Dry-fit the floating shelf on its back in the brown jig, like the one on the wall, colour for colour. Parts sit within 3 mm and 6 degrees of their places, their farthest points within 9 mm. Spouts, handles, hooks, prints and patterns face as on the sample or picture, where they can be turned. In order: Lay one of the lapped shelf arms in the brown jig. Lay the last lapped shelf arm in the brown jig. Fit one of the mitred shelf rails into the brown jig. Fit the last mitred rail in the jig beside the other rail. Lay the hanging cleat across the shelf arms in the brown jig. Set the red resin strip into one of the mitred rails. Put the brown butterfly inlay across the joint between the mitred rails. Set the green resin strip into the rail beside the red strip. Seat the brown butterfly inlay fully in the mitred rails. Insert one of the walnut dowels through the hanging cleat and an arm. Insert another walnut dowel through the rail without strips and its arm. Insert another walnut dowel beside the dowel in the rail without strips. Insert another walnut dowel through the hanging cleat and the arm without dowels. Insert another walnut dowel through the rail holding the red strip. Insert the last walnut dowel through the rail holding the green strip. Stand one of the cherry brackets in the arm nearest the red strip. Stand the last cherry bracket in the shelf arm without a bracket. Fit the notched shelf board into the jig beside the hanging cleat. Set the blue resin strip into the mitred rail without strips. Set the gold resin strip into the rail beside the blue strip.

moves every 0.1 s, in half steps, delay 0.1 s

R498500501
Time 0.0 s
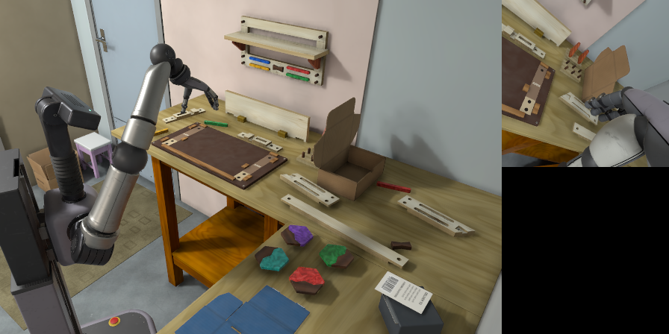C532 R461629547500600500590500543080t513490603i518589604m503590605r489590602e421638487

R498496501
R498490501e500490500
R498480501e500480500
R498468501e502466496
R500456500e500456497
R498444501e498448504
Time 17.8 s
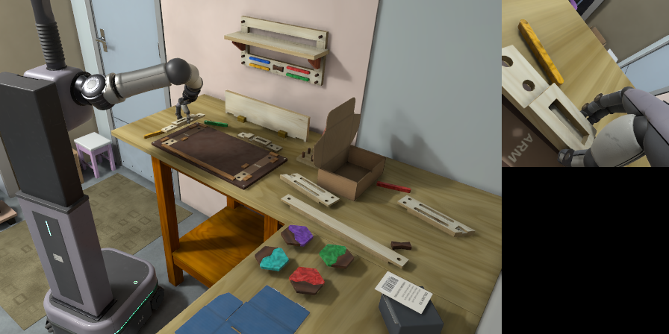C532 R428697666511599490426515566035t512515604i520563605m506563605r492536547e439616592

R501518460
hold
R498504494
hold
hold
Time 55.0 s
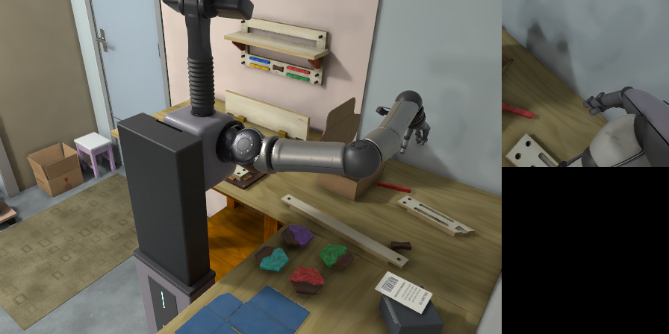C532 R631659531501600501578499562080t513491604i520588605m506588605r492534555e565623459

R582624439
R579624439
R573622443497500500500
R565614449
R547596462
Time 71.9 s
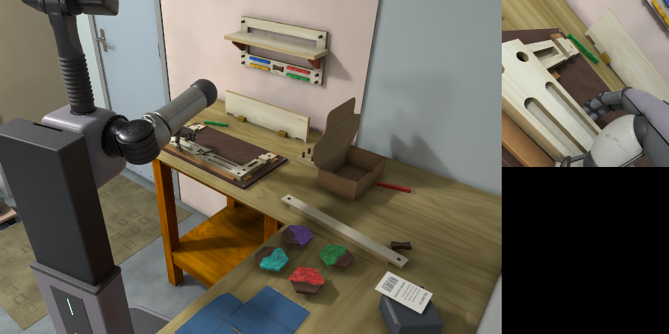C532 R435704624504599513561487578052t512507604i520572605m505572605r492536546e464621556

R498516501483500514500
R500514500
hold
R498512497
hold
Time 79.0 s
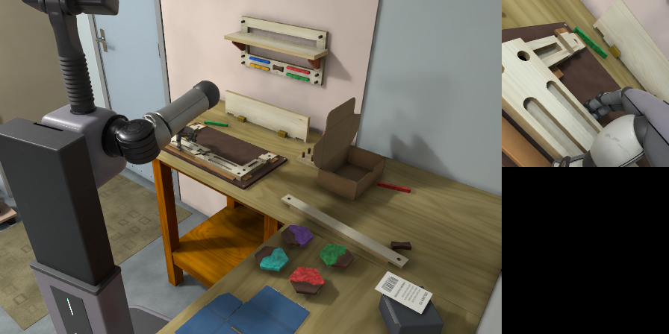C532 R435704624497600508562495579053t513505605i520571605m505570605r492536546e466621555

R496504498488500511500
R498506501483500514500
R501506504482500516500
R502504503486500512500
hold
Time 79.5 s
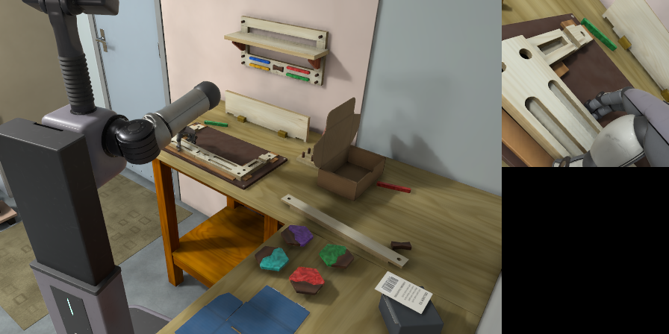C532 R435706624489599498562508578053t512505605i520571605m505570605r492536546e466622555

R501500502497500502500
R500500500
hold
hold
Rt500511500i499495500m500495500
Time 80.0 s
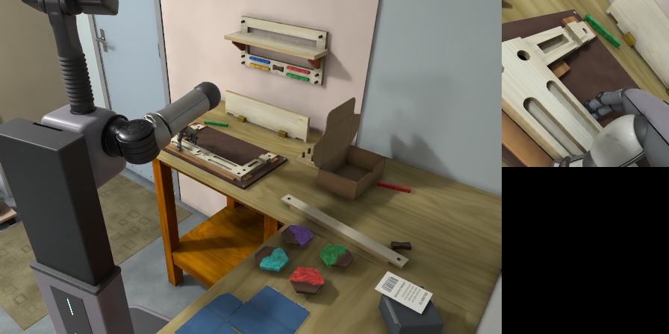C532 R435706624488599497561510578053t512505605i520571605m505570605r492536546e466622555

R498498501t499500500i499500500m500500501
R498498501502500499500t500499500i500502500m500502500
Rt500498500i500503500m500503500
R499496498t500497500i501504500m500504500
R499490498t500494500i500507500m500509500r500499502
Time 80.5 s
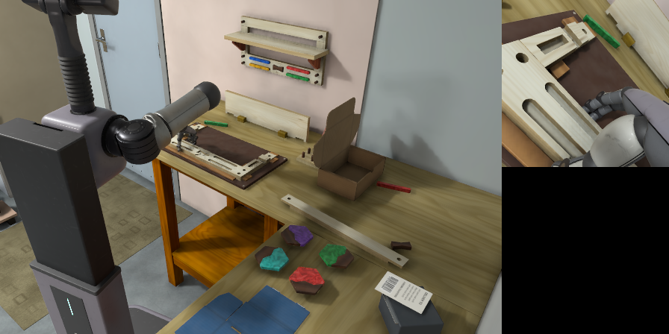C532 R435705625488599498562509578059t512501604i520574606m505573605r492536546e466622555

R499484498t500496500i500506500r500498505
R497482500t500499500m500505500r500498506
R497486500r500498505
Ri500501500r500500504
Rr500500503
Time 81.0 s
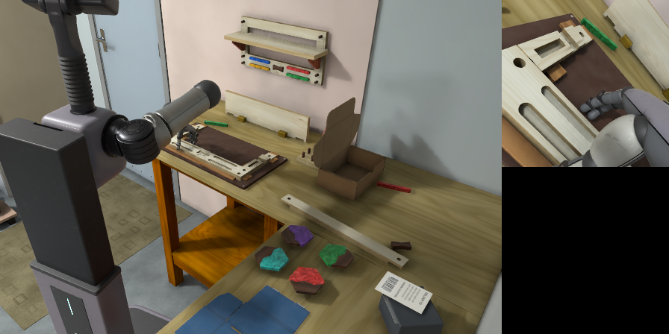C532 R435703624488599498562509578069t512498604i520580606m505580605r492533553e467620554

hold
hold
R499476498
R502456496
R523444477e528468468
R548446454499502498500e551464444
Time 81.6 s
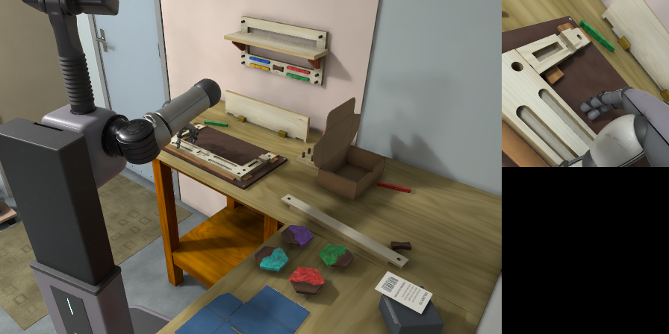C532 R435699624488599498561509578069t512499604i520580606m505580605r492534555e468617553

R580460426e573468419
R600476407500502497500e583474399
R614490395500502497500e585486385
R618496389500502497500e582494371
R619498388499502496500e575504361
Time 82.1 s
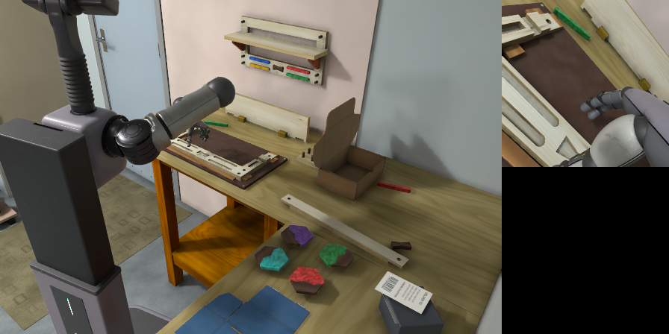C532 R453693609490599498563508578069t512499604i520580606m505580605r492534555e483613533

R620498386499504496500
R620498386
R620498386500504497500
R619498388
R619498388499502496500
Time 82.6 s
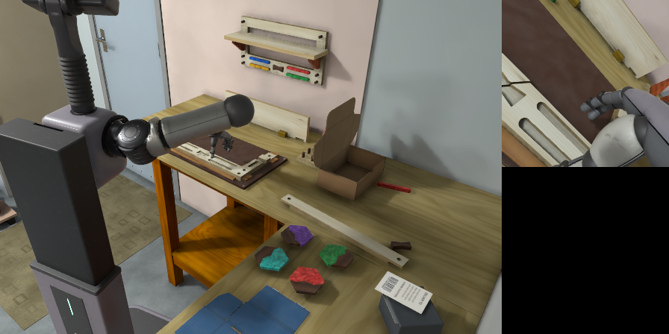C532 R475693588492600499564506576069t512499604i520580606m505580605r492534555e493616508

R619500388499502496500
R618500389
R615502389499504498500e451646351
R617502388499504498500
R621502387499504496500
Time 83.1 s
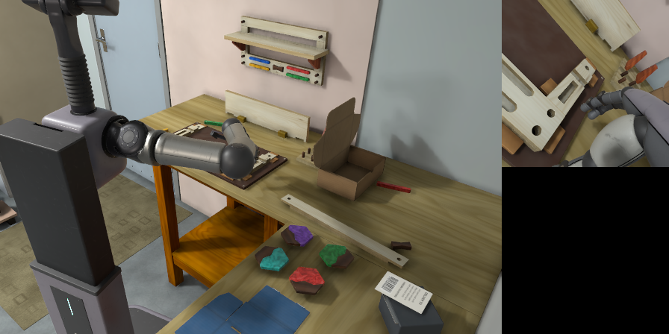C532 R502692564493600500566505575069t512499604i520580606m505580605r492534555e488642469

R623502386
R624500385499502496500
R624500385499502496500
R623498386499504496500e468528472
R623498386499504496500e480516482
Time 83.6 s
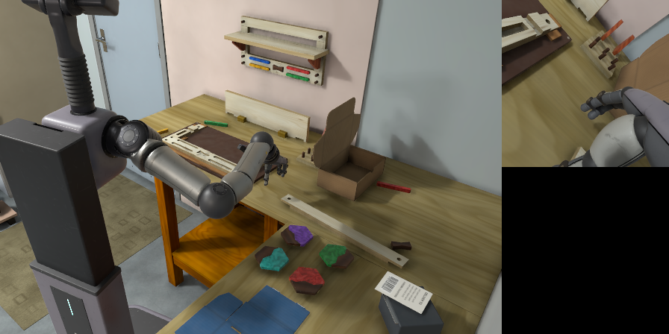C532 R527692541495600500567503574069t512499604i520580606m505580605r492534555e478654457

R622498389499504496500e490510493
R622498389499502496500e501502502
R622498389499502496500e511494512
R621498390499502496500e522486521
R617500395499504496500e529478531
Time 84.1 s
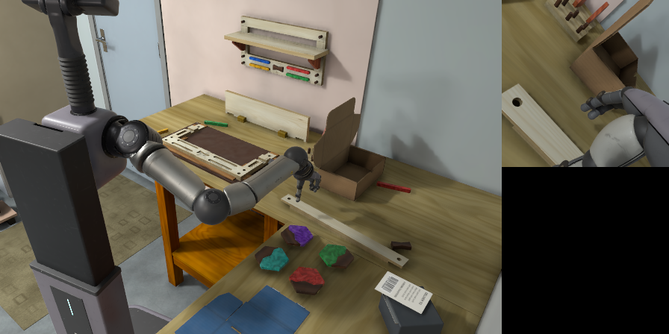C532 R549692521497600500569502572069t512499604i520580606m505580605r492534555e477655457

R610502402e536472541
R586510421499502496500e535472539
R562516442499502496500
R535514466
hold
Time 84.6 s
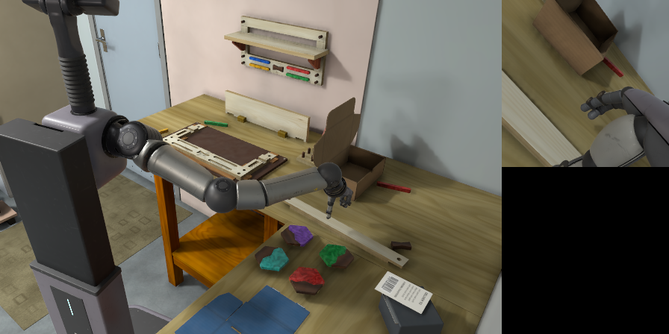C532 R570695502499600500570501571069t512499604i520580606m505580605r492534555e484650464

hold
hold
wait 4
R497500502
hold
hold
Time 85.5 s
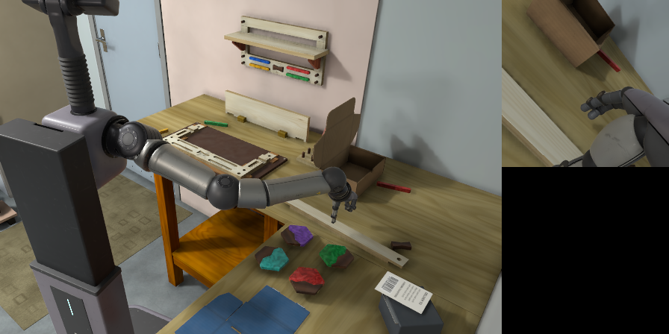C532 R571695501500600500570500571069t512499604i520580606m505580605r492534555e485650465

R497498502
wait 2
R497502502t501504500i500497500m500495500
R497508502t501505500i500496500
R497514502i500496500m500495500
R498518501t500505500i500496500m500495500
R498522501499500498500t500505500i500496500m500495500
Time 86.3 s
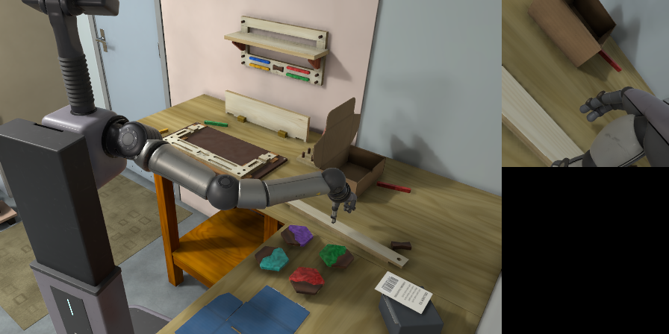C532 R571697501500600500570500571060t513503605i520577606m505576605r492534555e484650465

R498526501t500505500i500496500m500495500
R497534502t500504500i500496500m500495500
R496544501t500504500i500496500m500495500
R497542500t500504500i500496500m500495500
R497536500t500504500i500495500m500495500
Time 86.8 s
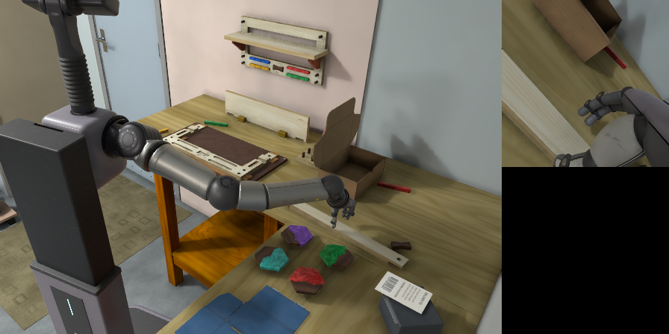C532 R571703501500600500570500571048t513509605i520571606m505568605r492534555e485651466

R498522501t500504500i500495500m500495500
Rt500504500i500495500m500495500
Rt500504500i500495500m500501500
Rt500499500i500494500
Ri500497500
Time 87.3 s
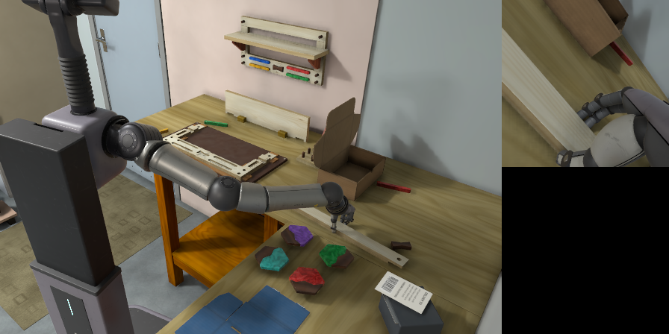C532 R571708501501600500570500571037t513513605i520564606m505563605r492534555e485652467

Rt500509499i499495499m500494499
Rt501521496i499492498m500489498r500500498
Rt502528492i499489497m500487496
R497494502t502526493i499488497r500500497
R497478502t502527493i499487497m500487496
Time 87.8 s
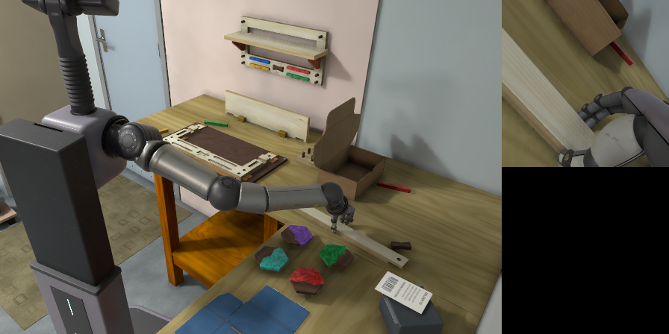C532 R571708501500600500570500571034t513515604i520562605m505562605r492534553e485652467

R497456502t502526493i499486497r500500498
R492428506r500500498e494488485
R479410512e488494476
R449420531r500500498
R415438550
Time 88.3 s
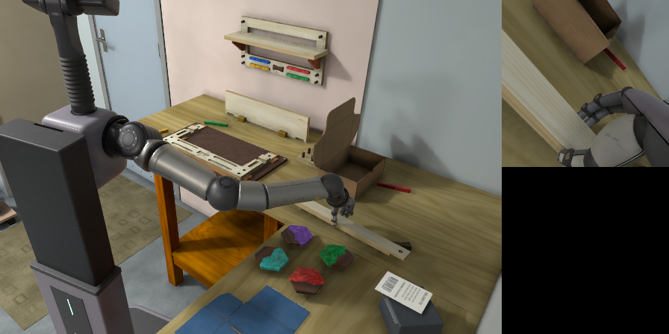C532 R570697502500600500570500571034t512515605i520561605m506562605r492534550e483651463

R387462568499498498500t503526493r500501498
R369478578e447534449
R362488588e454528459
R359494595500498500500r500501499e461524469
R365496603500496500500e481508484
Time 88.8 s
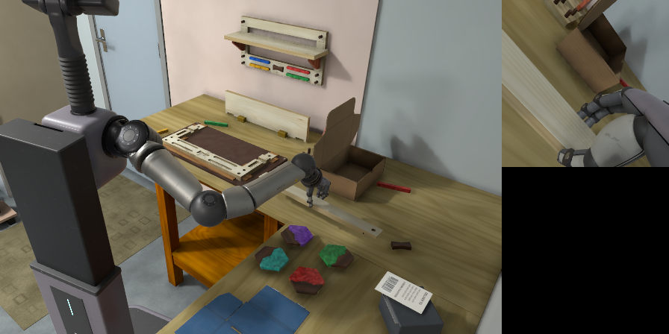C532 R547691516501600499570500572034t513515605i521561605m506562605r492535548e473656453

R372498613
R384498624500496500500e523488518
R393500632e544476538
R402498638500496500500e560460553
R406498640e573440576
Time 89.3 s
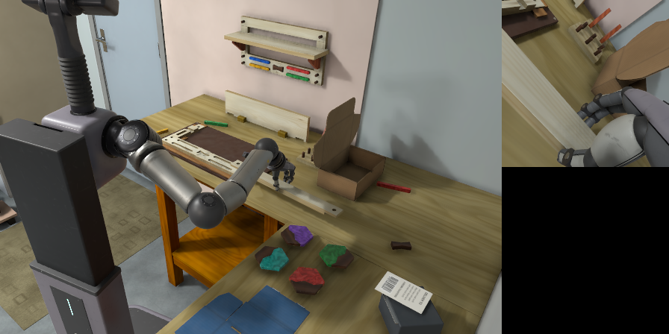C532 R526691537502600498568500573034t513515605i521561605m506562605r492536548e475655454

R406498640
R408498639500498500500
R409498638499498498500
R410498640
R410500640500498500500e526362682
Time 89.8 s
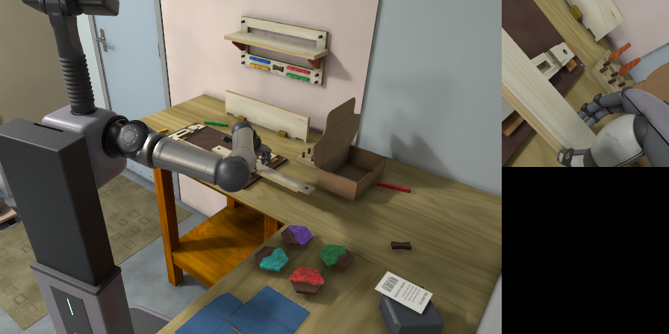C532 R508691565502600498567500574034t513515605i521561605m506562605r492536548e491637474

R411500644500498500500e502396690
R416500648500496500500t504527492i498487497r500501499
R424500652
R436500658
R449500664502496499500
